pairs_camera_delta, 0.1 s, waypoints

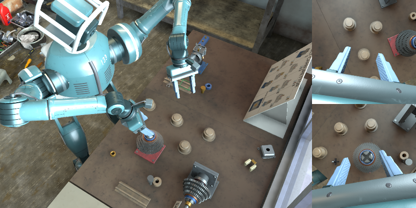R -34 81 1185, 48 40 78, 33 74 -58, 65. L 116 -47 1254, 17 86 49, -92 31 -24, 57. Base. Camera 1172, 0 -61 -79

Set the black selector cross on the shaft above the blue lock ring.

R: position x=-1 y=-3 z=+5 rotation rx=+0.5 ry=+0.0 rz=+0.1 grip=-25 | L: position x=+0 y=+1 z=+0 rotation rx=-0.2 ry=-0.2 rz=-0.6 | base forward=+0 left=+0 turn_left=+0.0
